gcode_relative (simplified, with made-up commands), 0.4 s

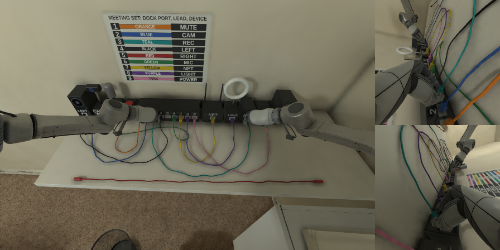R 698 -301 46, 63 0 -78, 3 100 3, 5, tips 16 36 134, 17 66 136, 7 49 68, -11 47 60. L 719 167 44, 64 -4 -76, 3 100 -3, 5, tips 16 -36 134, 17 -65 136, 7 -49 67, -11 -47 60. Base. Head 0 47. Camera 135 -1 634, 68 0 -73, 0 -100 0

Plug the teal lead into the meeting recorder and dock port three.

T1 G91 G1 X1.6 Y0.7 Z0.1 A0.0 B0.0 C0.0 S0.0
T1 M100 (thumb) 2.1 13.7 -7.3
T1 M100 (index) 4.1 -14.6 -8.0
T2 G91 G1 X1.6 Y-0.1 Z0.3 A0.0 B0.0 C0.0 S0.0
T2 M100 (thumb) 2.2 -15.9 -9.3
T2 M100 (index) 4.0 16.1 -10.5
